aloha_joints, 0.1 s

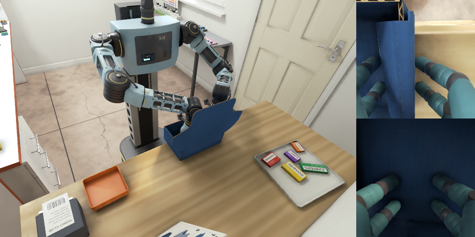R joints 81 13 -102 76 85 -75 -31, 490 -19 798, 0 0 -100, -9 100 0, 41, tips 18 -29 132, 19 29 131, -19 29 131, -19 -28 131. L joints 45 31 -53 97 54 -101 -42, 468 140 810, -1 -2 -100, 3 100 -2, 40, tips 19 6 132, 19 -50 131, -19 -47 131, -19 7 131. Torso joints 660. Base. Camera 981 -432 1513, -62 43 -66, 53 85 5
[0.777, 0.537, -0.922, 1.692, 0.936, -1.770, -0.736, 0.36, 0.019, 0.006, 0.132, 0.019, -0.050, 0.131, -0.019, -0.047, 0.131, -0.019, 0.007, 0.131, 1.416, 0.228, -1.774, 1.327, 1.477, -1.308, -0.535, 0.37, 0.018, -0.029, 0.132, 0.019, 0.029, 0.131, -0.019, 0.029, 0.131, -0.019, -0.028, 0.131, 0.660, 0.000, 0.000, 0.000]

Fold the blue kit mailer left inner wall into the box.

[0.780, 0.533, -0.923, 1.686, 0.935, -1.770, -0.737, 0.00, 0.019, -0.014, 0.120, 0.019, -0.015, 0.127, -0.019, -0.011, 0.125, -0.019, -0.019, 0.114, 1.404, 0.224, -1.781, 1.319, 1.470, -1.293, -0.536, 0.35, 0.018, -0.026, 0.132, 0.019, 0.029, 0.132, -0.019, 0.030, 0.132, -0.019, -0.027, 0.131, 0.659, 0.000, 0.000, 0.000]
